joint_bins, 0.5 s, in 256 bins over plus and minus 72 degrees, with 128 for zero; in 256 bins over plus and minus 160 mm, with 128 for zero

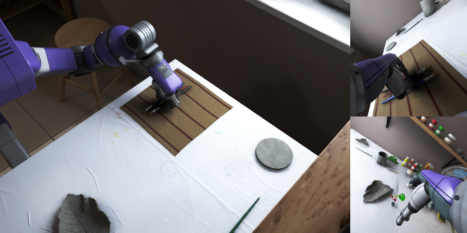R joints 162 16 -70 111 92 -109 94, 419 34 1026, 0 0 -100, 100 0 0, 96, tips 15 -12 123, 21 106 124, 4 106 125, -13 107 122. L joints 11 41 69 118 68 -90 -12, 332 538 751, 5 1 -100, -99 -15 -5, 0, tips 18 -37 105, 19 -57 107, 7 -44 64, -10 -42 57. Torso joints 200. Base. Camera 874 123 1552, -48 39 -78, 63 77 0

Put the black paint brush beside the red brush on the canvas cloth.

128 128 128 128 128 128 128 255 128 128 128 128 128 128 128 128 128 128 128 128 128 128 128 128 128 128 128 13 128 134 129 128 122 129 128 128 128 128 128 128 128 128 128 128
